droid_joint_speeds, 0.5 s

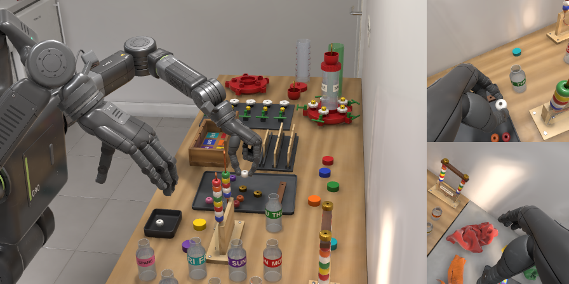R joints 134 58 -78 98 -87 103 -140, 436 -302 432, 0 0 -100, 100 0 0, 96, tips 15 -12 123, 21 106 124, 4 106 125, -13 107 122, -28 104 102. L joints 115 67 -113 110 79 -43 56, 521 254 132, 0 -34 -94, -100 1 0, 8, tips 15 -30 124, 16 -60 125, 7 -44 65, -10 -41 58, -22 -41 53. Torso joints 233. Base. Camera 745 -1080 914, -20 87 -46, 98 20 -5

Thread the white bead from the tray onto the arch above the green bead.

[0.00, 0.00, 0.00, 0.00, 0.00, 0.00, 0.00, 0.00, 0.000, 0.000, 0.000, 0.000, 0.000, 0.000, 0.000, 0.000, 0.000, 0.000, 0.000, 0.000, 0.000, 0.000, 0.000, 0.35, -0.13, 0.25, 0.16, 0.25, -0.47, 0.23, 1.00, 0.000, 0.000, 0.000, 0.000, 0.000, 0.000, 0.000, -0.002, -0.003, -0.002, -0.003, -0.003, -0.001, -0.002, -0.002, 0.000, 0.000, 0.000, 0.000]
